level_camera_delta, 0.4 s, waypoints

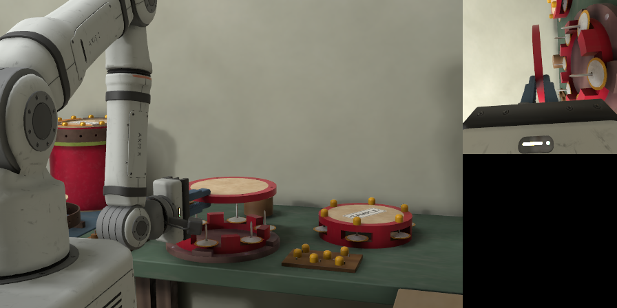R -60 287 1232, 55 0 84, 0 100 0, 13. Base. Camera 397, 0 16 99, 100 2 0

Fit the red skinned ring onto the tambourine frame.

R516505472500463499487 B500500500
